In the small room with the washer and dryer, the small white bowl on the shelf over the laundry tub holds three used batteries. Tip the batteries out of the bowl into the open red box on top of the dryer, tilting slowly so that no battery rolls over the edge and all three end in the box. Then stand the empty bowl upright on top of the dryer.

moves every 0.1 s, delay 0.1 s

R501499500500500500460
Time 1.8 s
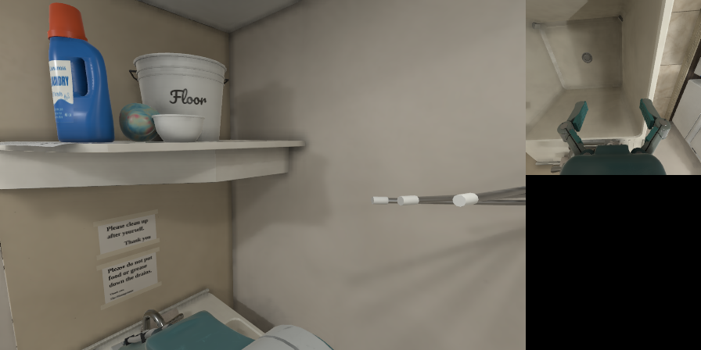C509 R451639339501600500429501430070 E455509

R501496501500502502460
R500491502501504505460
R499485504501507508468
R498480506501511511500
R497475507502514515500
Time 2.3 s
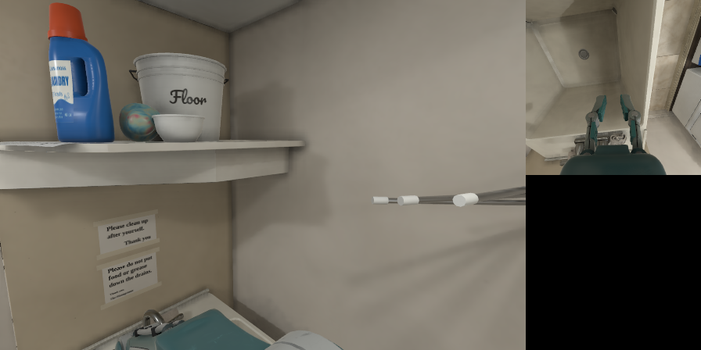C509 R450634340492600502424495436023 E455509

R496470508502517518500
R495467508502518519500
R495466508502518520500
R495466508502518520500
R495466508501518520500
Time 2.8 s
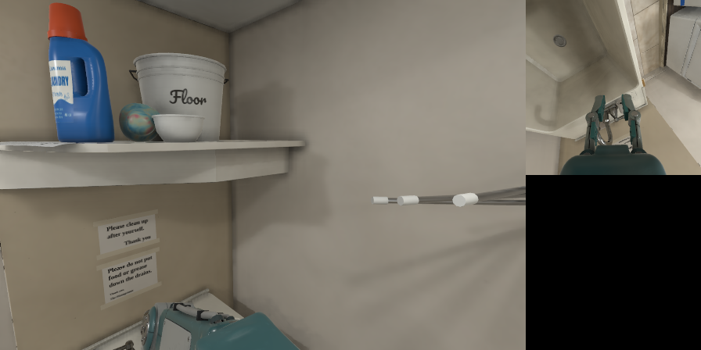C509 R447618345461591513413468462024 E455509

R495466508501518521500
R496465509501518521500
R497464508500517521500
R498464508500517521500
R498463509500517521500
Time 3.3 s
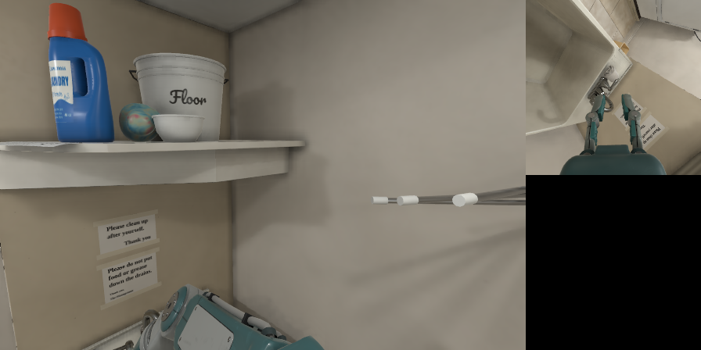C509 R444599349436570532424435491024 E455509

R499462510500517521500
R501461509499517521500
R502461509499517522500
R503460510499517522500
R504459510498516522500
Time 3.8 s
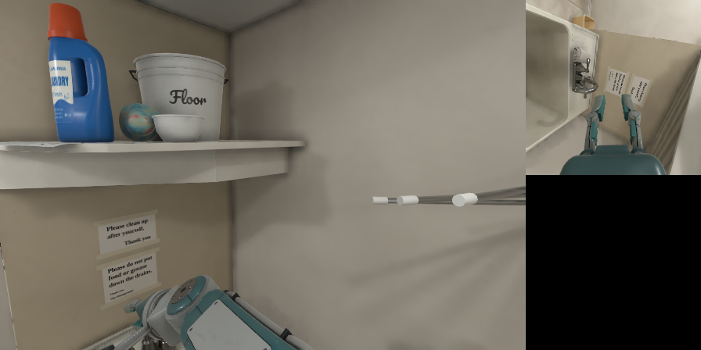C509 R444579355428542554457411512024 E455509

R506458509498515522500
R508458509498515522500
R509457509497516523500
R510457509496515523500
R509463507497512519500
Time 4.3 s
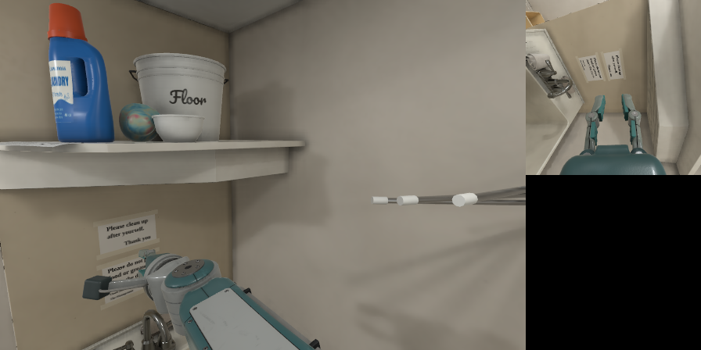C509 R447556360435515574503403523024 E455509

R508473504498509513500
R507478503498507511500
R506480503498506510500
R506479503498507510500
R509474503496508513500
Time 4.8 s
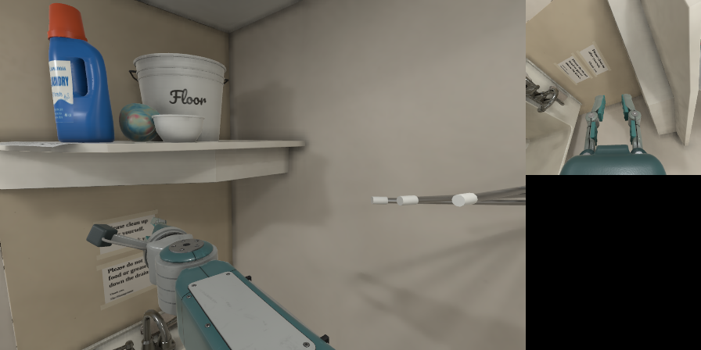C509 R451543362445504583531408525024 E455509

R511468504495509516500
R513463504493511519500
R514460504492512521500
R515458503491512522500
R516458503490511523500
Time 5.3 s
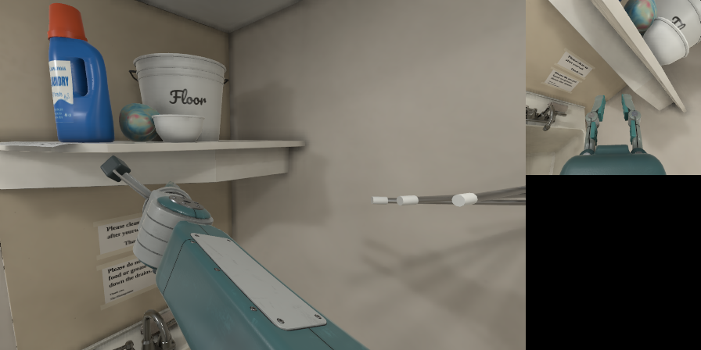C509 R457524364462498593565428525024 E455509

R516459501490510523500
R516459500489510523500
R516459499489509523500
R516460498488508523500
R518460496488507523500
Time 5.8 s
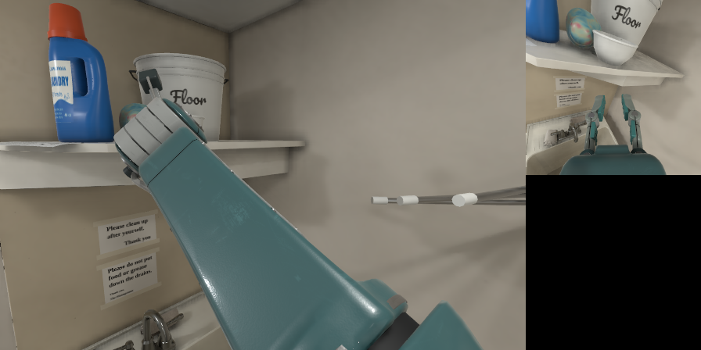C509 R465502364479506598593469521024 E455509

R519460496488506523500
R519463496489505522500
R517469496492504519500
R515475496494504514500
R513481498496503511500
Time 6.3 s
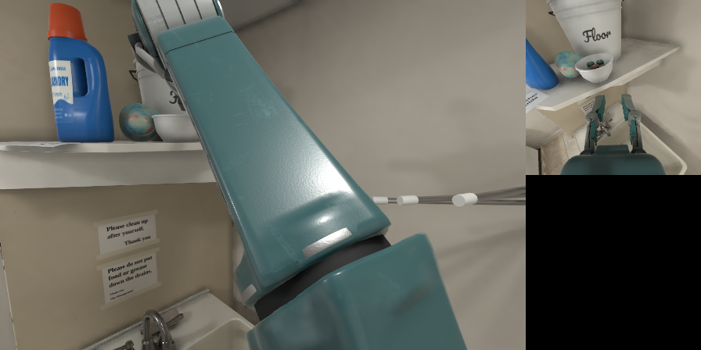C509 R475483362484518597598512514024 E455509

R509489499498502507500
R505495499499501503500
hold
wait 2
R501498500
B499502499
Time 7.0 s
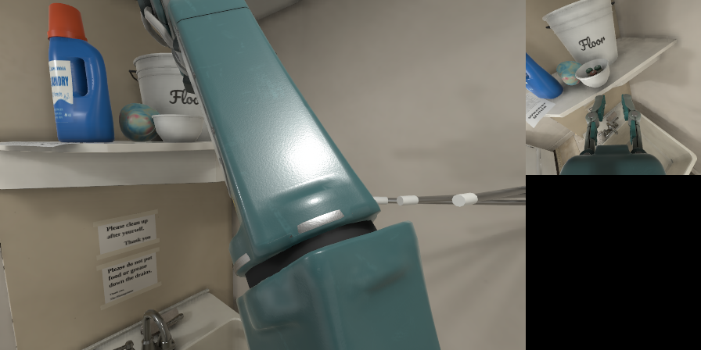C509 R478479361485520597597520511024 E455509

B495508494
B489518488
B484528483
B479536477
B475543472
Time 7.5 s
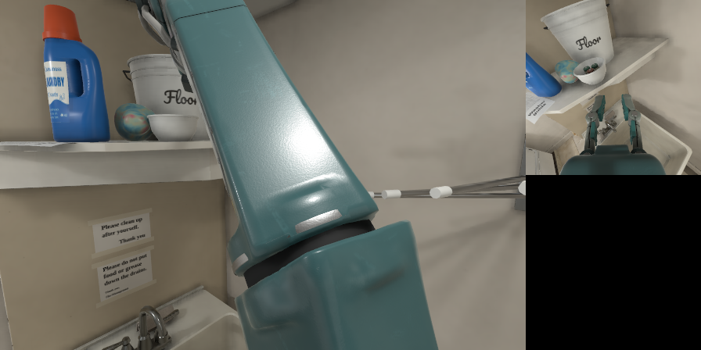C509 R477479361484520597597521511024 E455509

B472548469
B469552466
B468555463
B467557462
B468557462
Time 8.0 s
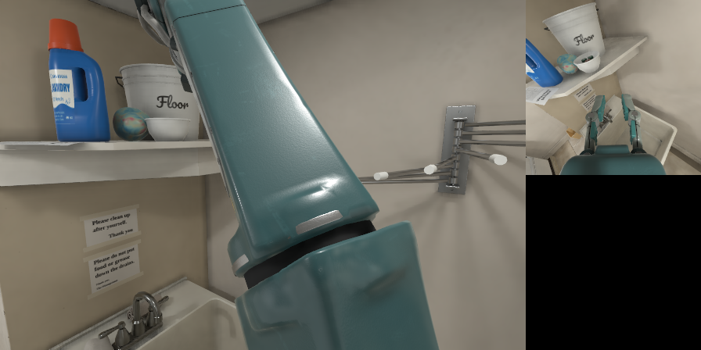C509 R477479361484520597597520511024 E455509

B468556463
B470552466
B473547469
B476541473
B481533478
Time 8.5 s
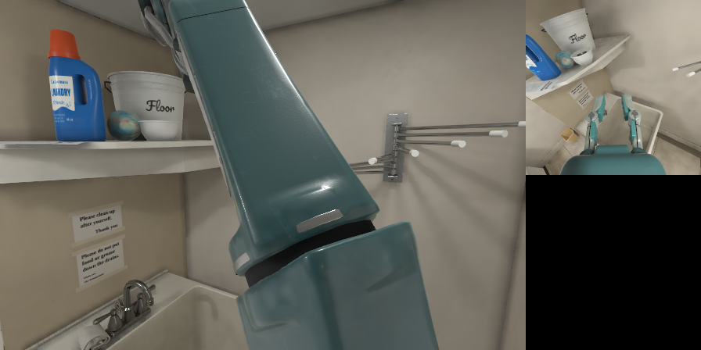C509 R478479361485520597597520511024 E455508

B485525483
B490516489
B495507495
B502506502
B508516509
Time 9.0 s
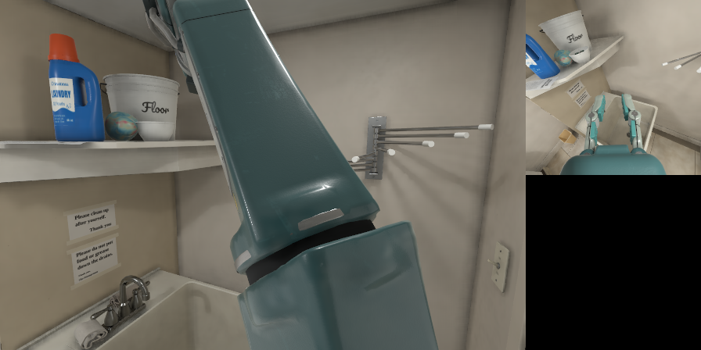C509 R478479362485520597597520511024 E455508

R498499499 B513531515
B518543520
B521552524
B523555527
B522553527
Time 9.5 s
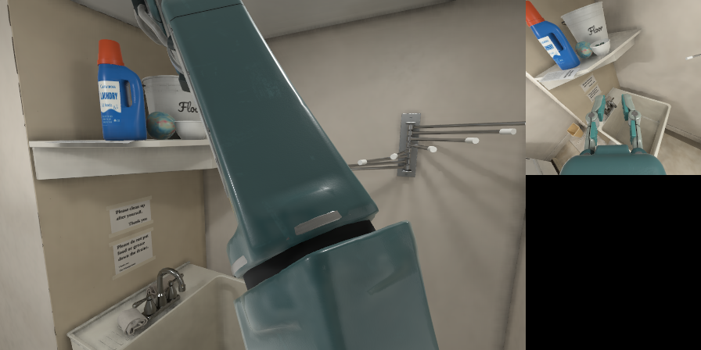C509 R476479360484520597597520511024 E455509

B520547525
B517539521
B513528515
B507515508
B504503502
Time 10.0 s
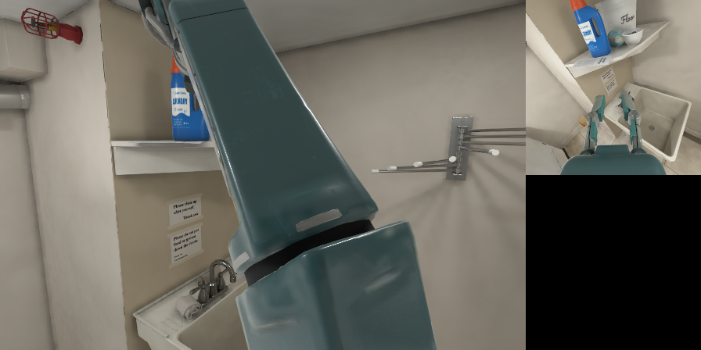C509 R478479362485520597597520511024 E455508

B510498496
B523496490
B537496486
B547496482
B555495478
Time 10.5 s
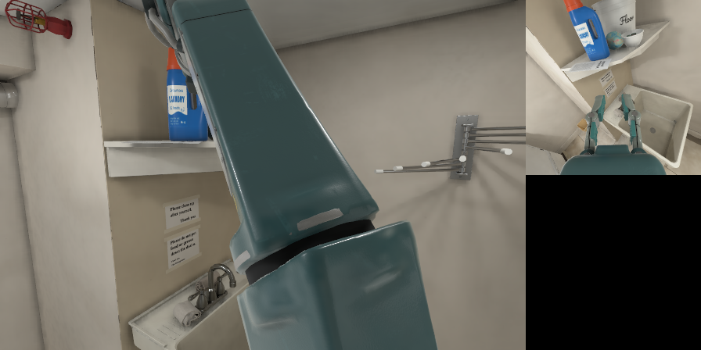C509 R478479362485520597597521511024 E455508

B559493476
B561491476
B560491477
B555492478
B548493480
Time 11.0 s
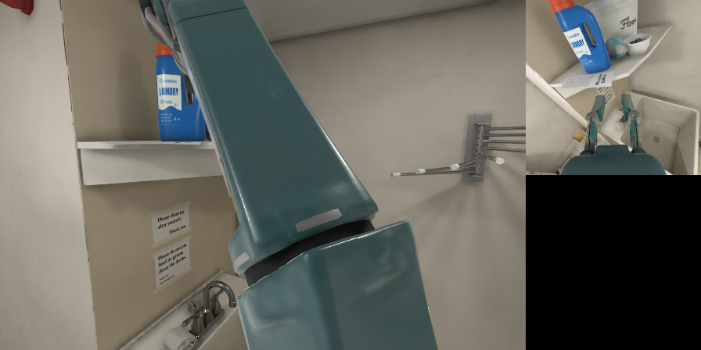C509 R478479361485520597597520511024 E455509

B539495484
B527497489
B514498494
B506500496
B506503490
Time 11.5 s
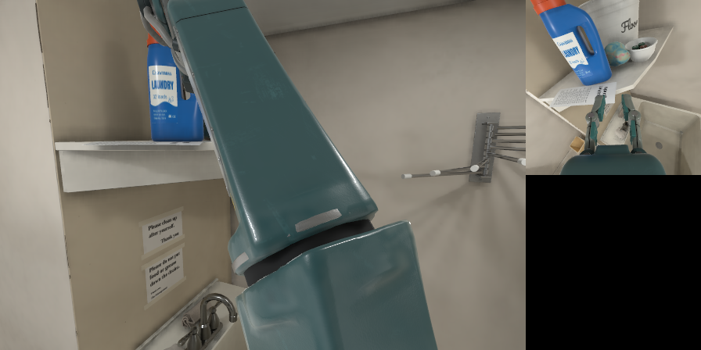C509 R477479361485520597597520511024 E455509

B513506478
B521509466
B528512456
B534514447
B539516440
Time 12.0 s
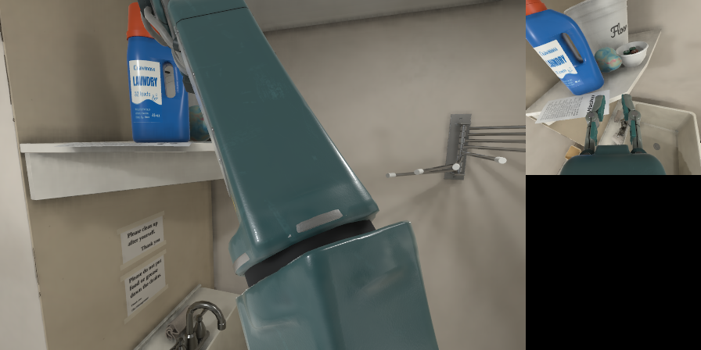C509 R478479361484520597597521511024 E455509

B543517432
B546517427
B548518424
B549518424
B548518425
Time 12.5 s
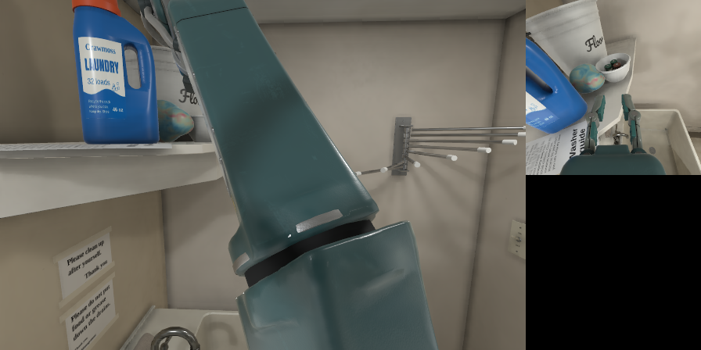C509 R477479361484520597597520511024 E455509

B546518427
B544517430
B540515437
B534513446
B528512454
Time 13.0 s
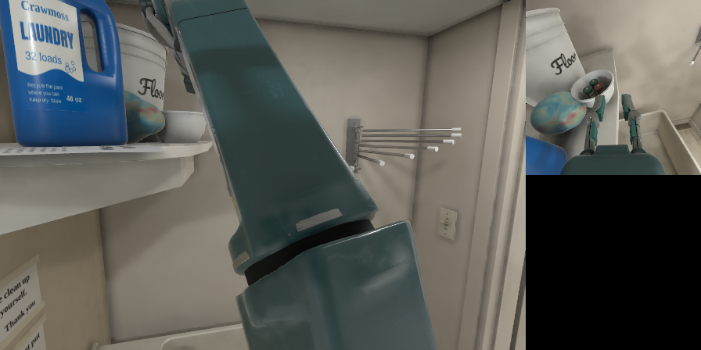C509 R478479362485520597597520511024 E455509

B522510464
B515507475
B508503487
hold
hold
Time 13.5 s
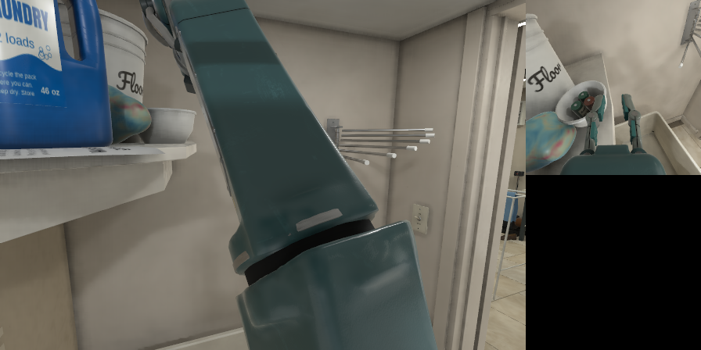C509 R478479362485520597597520511024 E455509

hold
hold
R496499501
R492501503499499500500
R487504507498499500500
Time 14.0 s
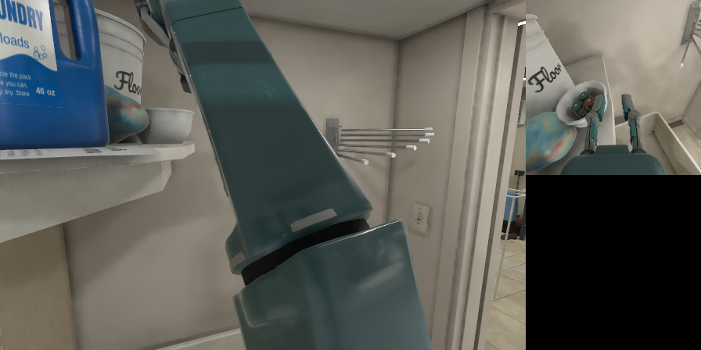C509 R476479362484520597597520511024 E455509

R485505509497499499500
R487507513496499499500
R490509515496499499500
R493510517495499499500
R495510517495499500500
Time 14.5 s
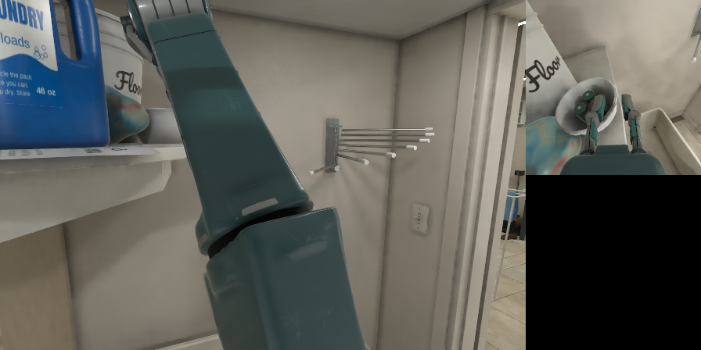C509 R469484368483527595597520512024 E455509

R497510515495500500500
R499508511496500499500
R499505509497500499500
R500503506
R501502503499500500500
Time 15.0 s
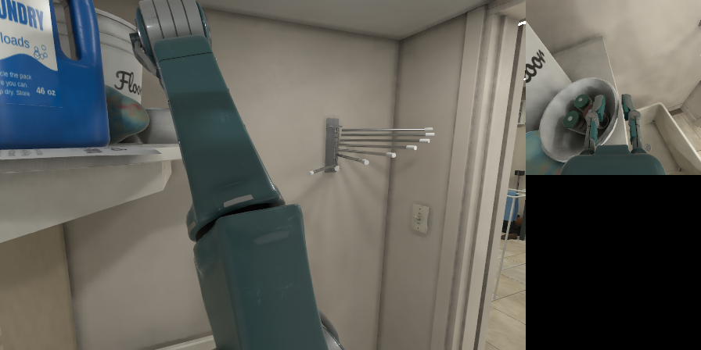C509 R467489375483535592597519511024 E455509

R502499500
hold
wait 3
R502498499
R503497499
hold
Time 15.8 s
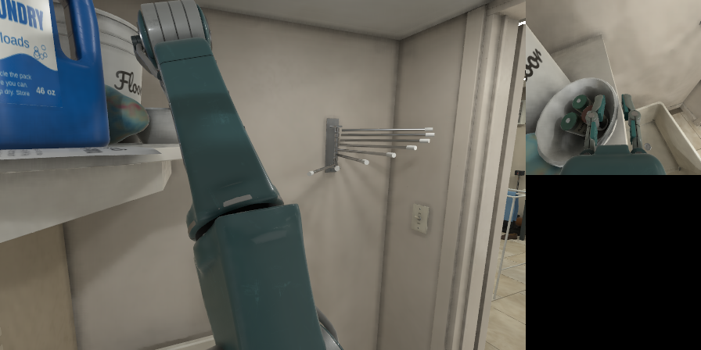C509 R467489375483535592597520511024 E455509

hold
R501498500500500500476
hold
hold
hold
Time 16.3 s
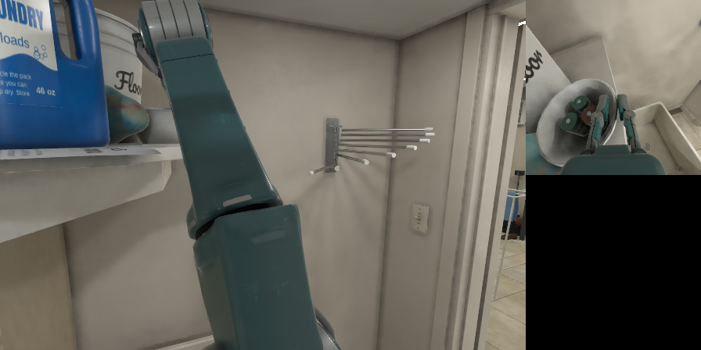C509 R467489376483535592598520511006 E455509

hold
hold
R502496500501500501500
R502492500503500501500
R504486499505501502500
R508482498507502502500
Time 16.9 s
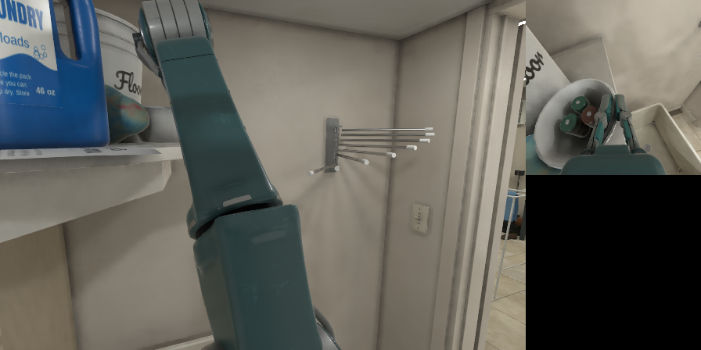C509 R468488376483533593597519511005 E455509

R517484498506504501500
R526488498503506501500
R532493499501507501500
R537496498500509501500
R543498495498512500500
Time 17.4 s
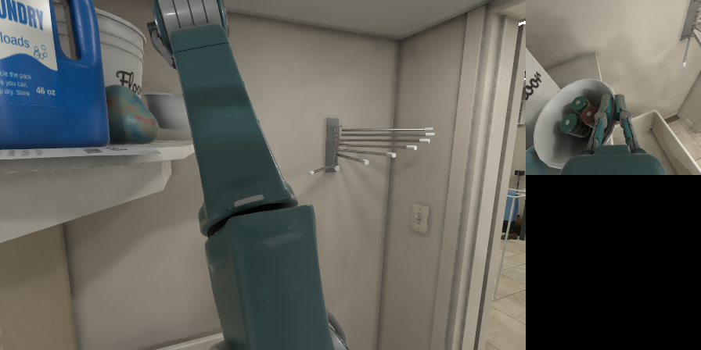C509 R478482375491526596598520504005 E455509

R546502494496514500500
R545512493495514501500
R542523493495514501500
R532533493496511501500
R521541494497508501500
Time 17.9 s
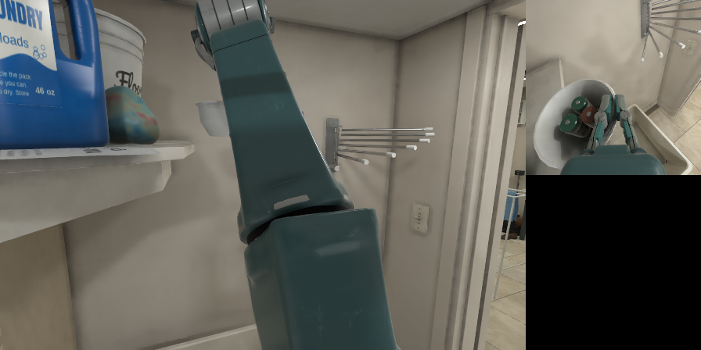C509 R501487372514532594596520479005 E455509

R513545495499506501500
R508548496499504501500
R504550497
R502551497499502500500
R500550497
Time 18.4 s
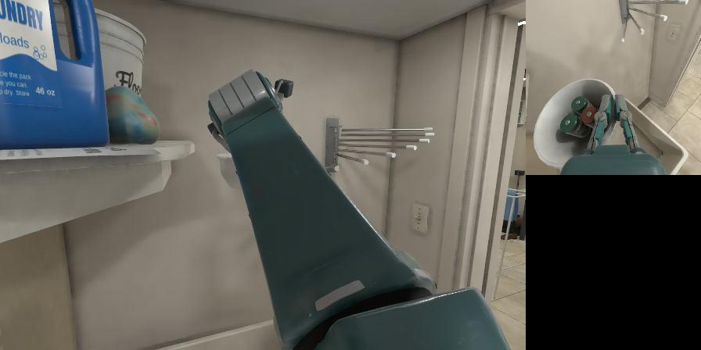C509 R507513371523534591593520470005 E455509

R497549497
R495549497
R492548496
R485546492500498501500
R479542489500496501500
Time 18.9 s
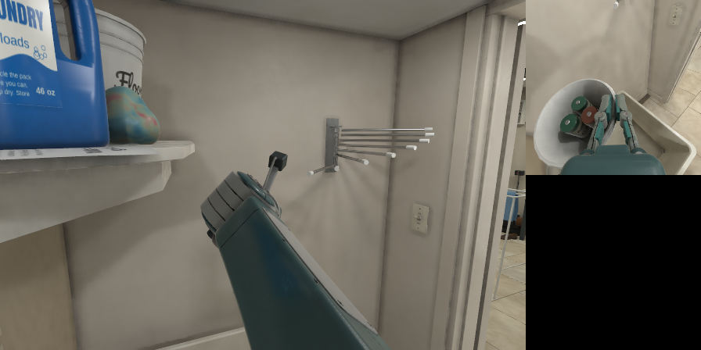C509 R505542369524535591593519468005 E455509

R471536486499493501500
R465528483499491501500
R465520483500491501500
R469513485500492500500
R476507489500493500500
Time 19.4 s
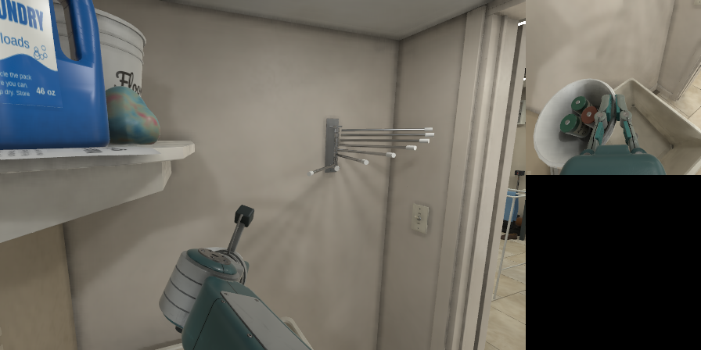C509 R488560361512535593596520481005 E455509

R482503492500495501500
R490501495499497501500
hold
hold
hold
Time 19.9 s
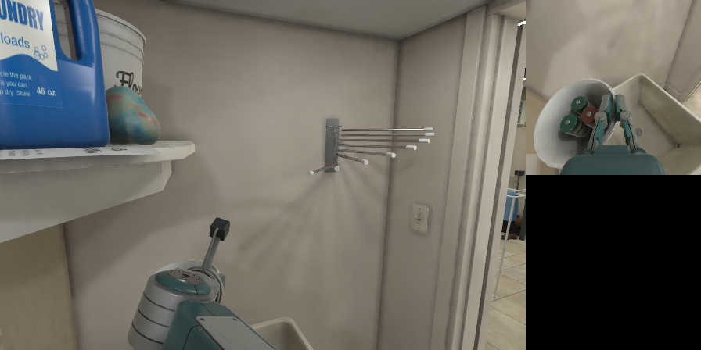C509 R480563357504535593597519488005 E455509

hold
hold
R501498501
R500498501
R500499501
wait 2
R501498500
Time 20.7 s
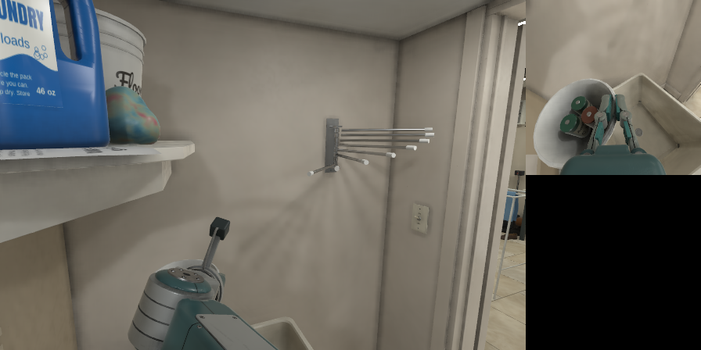C509 R480563358504535593597519488005 E455509

E503500
E516502
E537506
E563510
E589514
E613518
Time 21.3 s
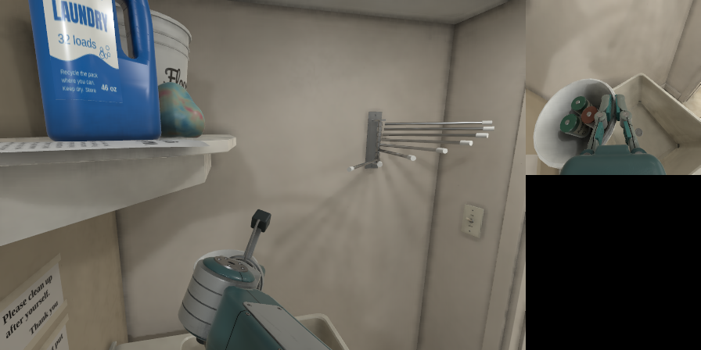C510 R503563359521535591594519471005 E465510

E635521
E652524
E664526
R501498500501500500500 E672527
E674527
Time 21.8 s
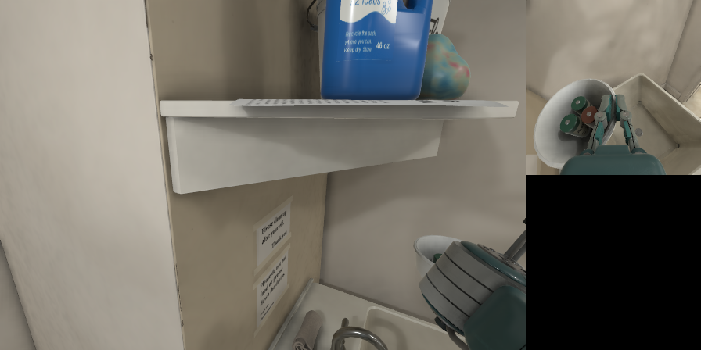C518 R596560318579535550546519414005 E510517

R500499499 E671526
E662525
R500498499 E650523
E631520
E609517
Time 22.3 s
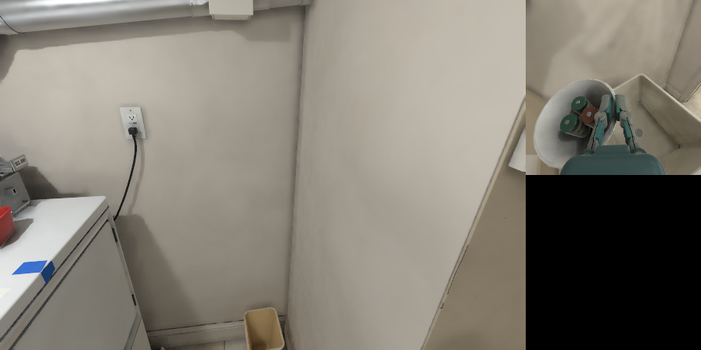C526 R631557209589535469461520410005 E562525

E584513
E557509
hold
hold
hold
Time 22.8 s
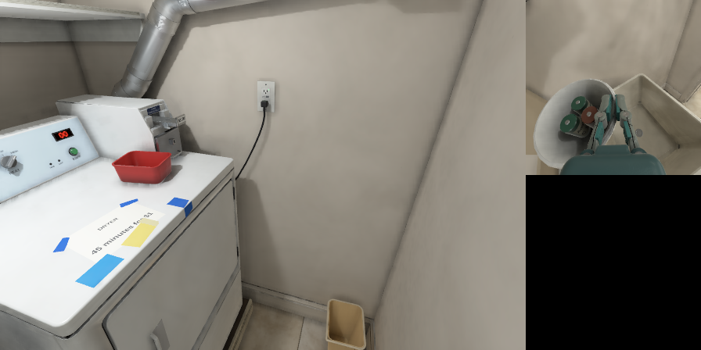C529 R616555162571535439430520431005 E584528

hold
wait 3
B499500501
B497500508
B494501518
B491502529
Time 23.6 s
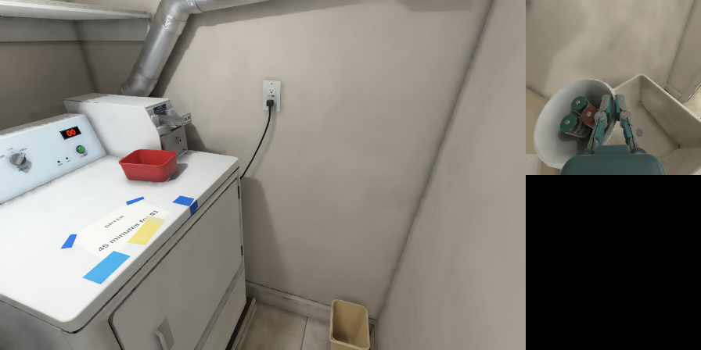C529 R615555161570535438430520431005 E584529

B487503539
B484503548
B482503556
B480504563
B477504570
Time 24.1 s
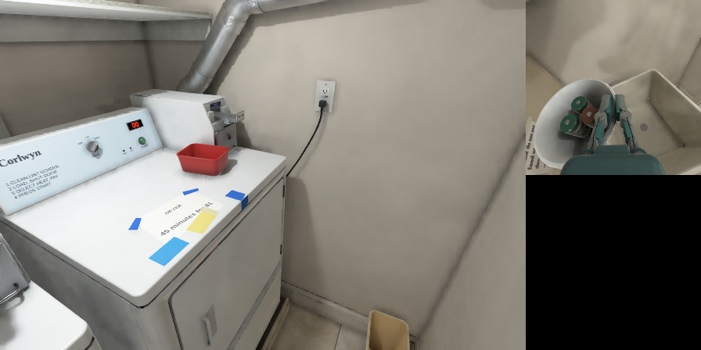C529 R615555161570535438430520431005 E584529

B475504573
B475504576
B475504579
B475504578
B475504576
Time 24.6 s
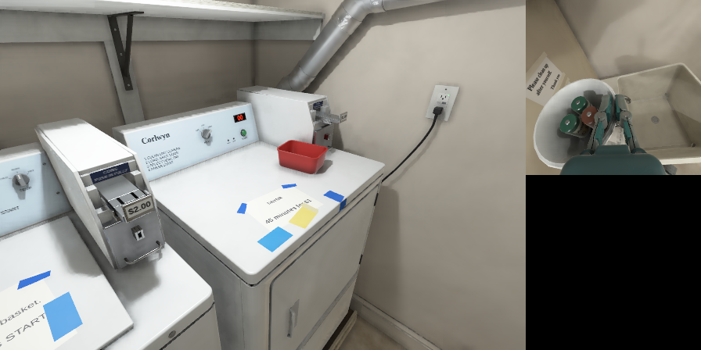C529 R615555161570535438430519431005 E584529

B476504572
B478504568
B480504562
B482503555
B485503546
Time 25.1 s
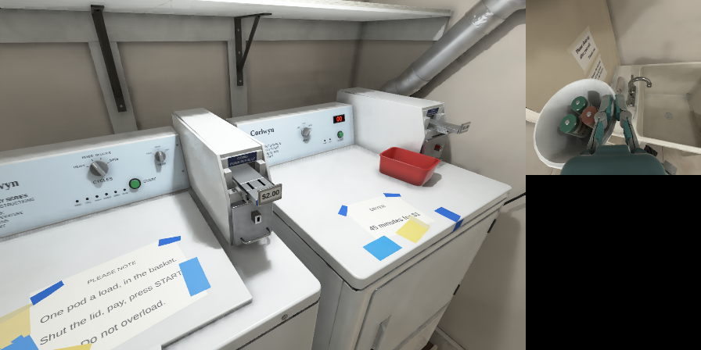C529 R615555161570535438430520431005 E584529

B488502537
B492502527
B495501516
B499501507
B508506512
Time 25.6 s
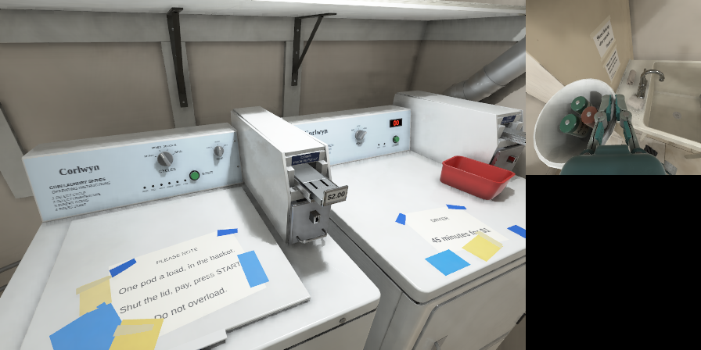C529 R615555161570535438430520431005 E584529

B520516526
B531526541
B538533551
B539534554
B534529548
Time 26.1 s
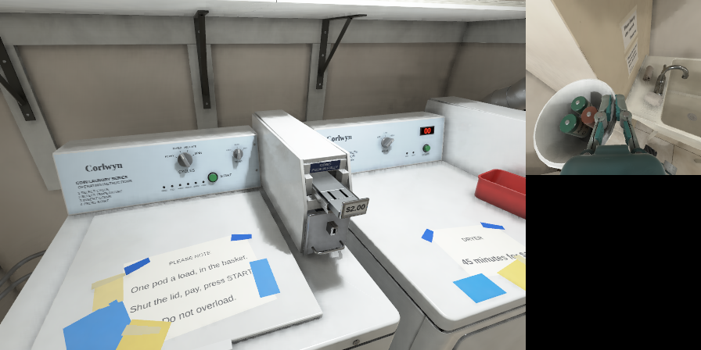C529 R615555162570535438430520431005 E584529

B526521537
B514510520
B506501506
B508498501
B518499501
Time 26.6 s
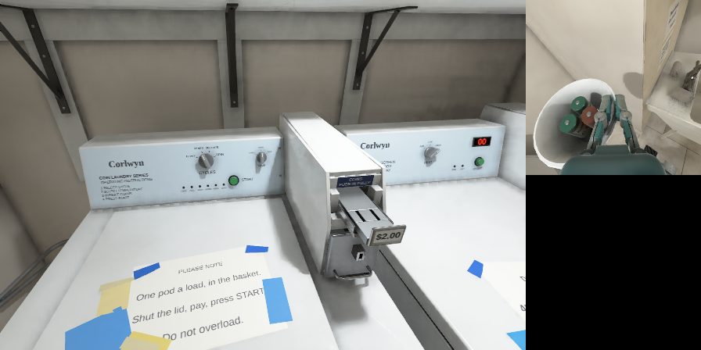C529 R615555160570535438430519431005 E584529

B529502502
B538503503
B546503504
B553503504
B558502505
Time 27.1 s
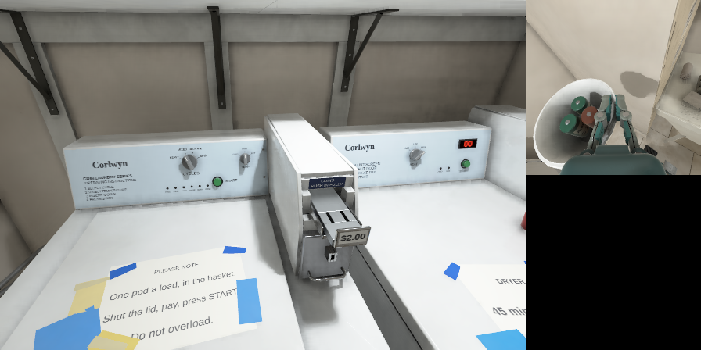C529 R615555161570535438430520431005 E584529

B562502505
B565502505
B567503506
B567503506
B565503506
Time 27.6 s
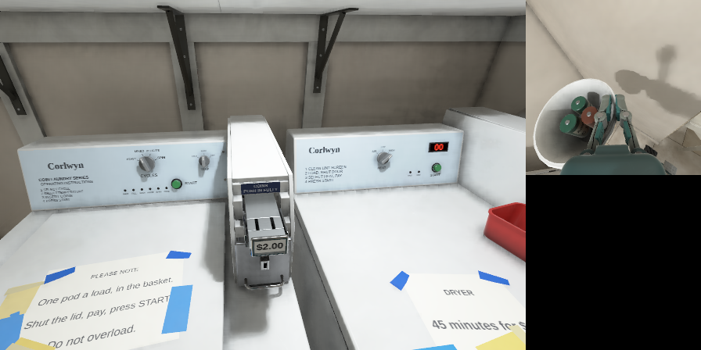C529 R615555161570535438430520431005 E584529

B563502506
B560502505
B555502505
B548502504
B541502503
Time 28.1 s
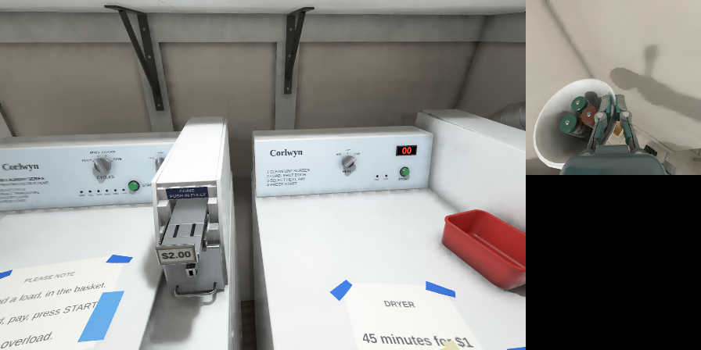C529 R615555161570535438430520431005 E584529

B533501503
B524501503
B514500501
hold
hold
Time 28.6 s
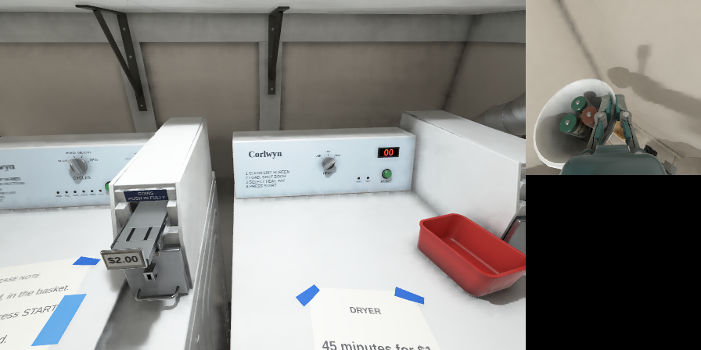C529 R615555161570535438430519431005 E584529

hold
hold
R500498501
R499498508500498500500
R499499517501496500500
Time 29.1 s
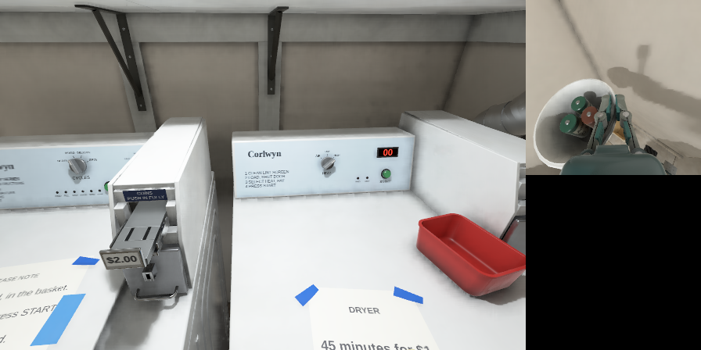C529 R615555161570535438430520431005 E584529

R498499527501494500500
R498499537500492500500
R498499548500490499500
R499500556501488499500
R499501559501487500500
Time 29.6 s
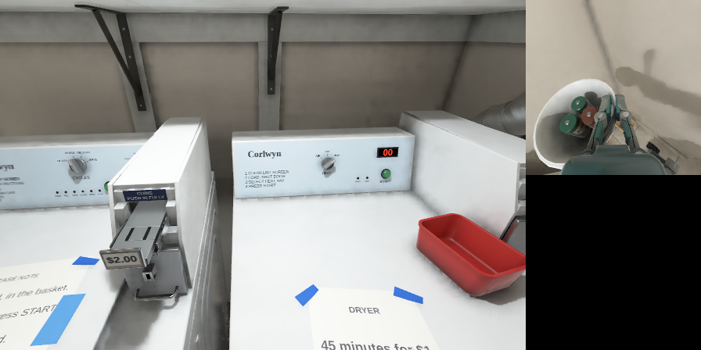C529 R614555179578535447439519423005 E584529

R498501559501488500500
R498501559500488500500
R499502559500487500500
R499503559501487500500
R499503559501487500500
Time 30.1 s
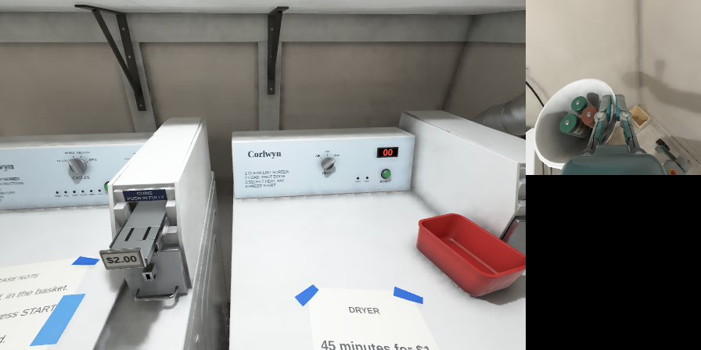C529 R614557212588535467459519411005 E584529

R499503559500487500500
R499504559500488500500
R499505560501488500500
R499505560501488500500
R499505559501488499500
